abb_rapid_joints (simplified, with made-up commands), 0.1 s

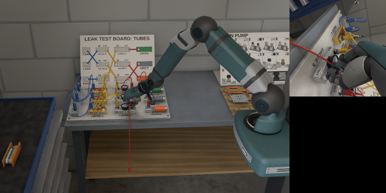R joints 42 49 100 -14 -42, 526 -435 868, -8 -47 -88, 99 -17 1, 0, tips 15 39 123, 24 49 124, 8 59 125. Torso joints 661. Base. Camera 568 1035 1797, -6 -85 -52, -100 7 0
MoveAbsJ [42.1,48.8,99.9,-14.4,-41.9], v10, fine, tool0;
g_MoveTo 0.5;
Set_thumb [14.7,39.0,123.5];
Set_index [23.7,49.5,124.4];
Set_middle [7.6,59.4,125.3];
Set_torso [660.7];
Set_base [0.0,0.0,0.0];

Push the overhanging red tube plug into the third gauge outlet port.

g_MoveTo 0.0;
Set_thumb [18.8,64.5,111.7];
Set_index [20.4,38.9,119.5];
Set_middle [5.7,43.9,118.0];
Set_base [0.1,0.0,0.0];
